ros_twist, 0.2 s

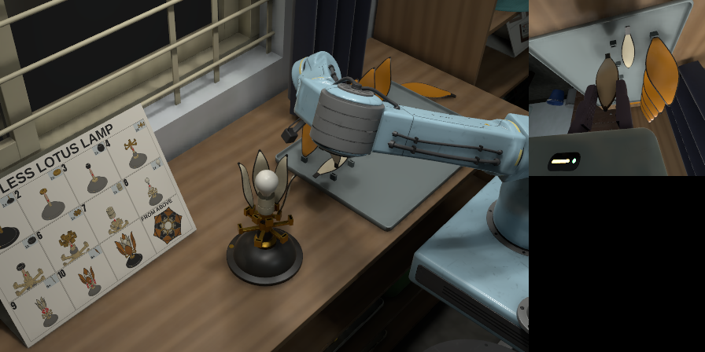R 516 49 150, 0 -30 -95, 100 2 -1, 28. Base. Camera -202 1042 1139, 50 -55 -67, -73 -69 2

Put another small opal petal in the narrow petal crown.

twist: {linear: {x: -0.144, y: 0.131, z: 0.126}, angular: {x: 0.11, y: 0.04, z: 0.54}}
gripper: {position: 0.000}
cmd_vel: {linear: {x: 0.000, y: 0.000}, angular: {z: 0.00}}
